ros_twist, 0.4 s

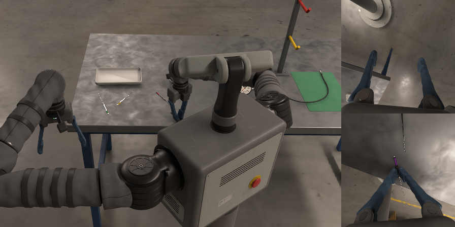R 481 -234 12, 0 -1 -100, 2 -100 1, 4. L 429 300 177, 0 0 -100, 35 94 0, 124. Camera -491 585 1090, 60 -48 -64, -60 -80 4

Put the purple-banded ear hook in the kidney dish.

right_twist: {linear: {x: 0.031, y: 0.118, z: 0.000}, angular: {x: -0.01, y: 0.00, z: -0.98}}
right_gripper: {position: 0.008}
left_twist: {linear: {x: 0.000, y: 0.000, z: 0.000}, angular: {x: 0.00, y: 0.00, z: 0.00}}
left_gripper: {position: 0.124}
